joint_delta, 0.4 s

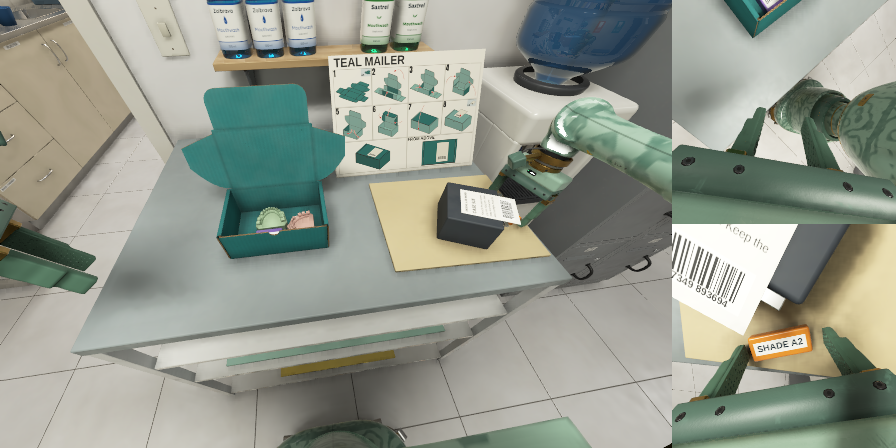R joints 85 62 -75 66 127 -108 -71, 542 -483 25, -7 16 -98, 95 31 -1, 90. L joints 105 84 -74 130 149 -101 30, 377 274 197, 1 -43 -90, -77 -58 26, 44. Torso joints 225. Base. Head -8 50. Camera 193 -11 454, 64 -9 -77, -14 -99 0

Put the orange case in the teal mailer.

R497499501499496505497500 B500500500 E500500
